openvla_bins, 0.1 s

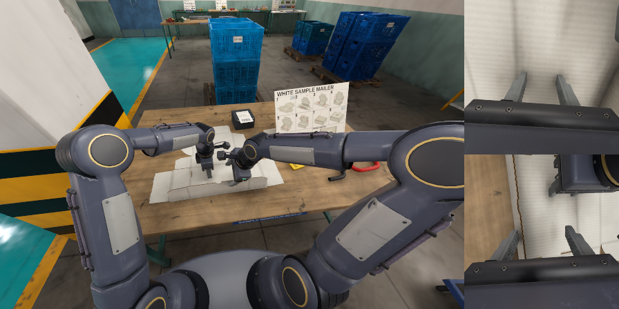R -8 78 624, -38 45 81, -15 -89 43, 77. L -106 76 720, 0 68 73, 16 72 -67, 48. Base. Camera 592, 0 -68 -73

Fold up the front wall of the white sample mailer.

127 125 135 124 124 129 178 128 128 128 128 128 128 114 128 128 128
